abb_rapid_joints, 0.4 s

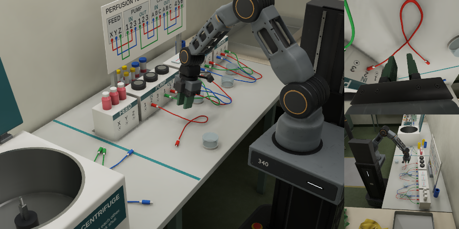R joints 93 34 107 17 39 -98, 72 -452 84, 19 -4 -98, 16 99 -1, 26. Torso joints 464. Base. Camera 1169 426 903, -65 -55 -53, -64 77 -2
MoveAbsJ [93.0,34.1,106.8,17.4,38.8,-97.6], vmax, fine, tool0;
g_MoveTo 25.8;
Set_torso [464.4];
Set_base [0.0,0.0,0.0];

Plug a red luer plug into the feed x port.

MoveAbsJ [81.3,31.8,112.7,17.7,38.8,-115.9], vmax, fine, tool0;
Set_base [0.1,0.0,0.0];
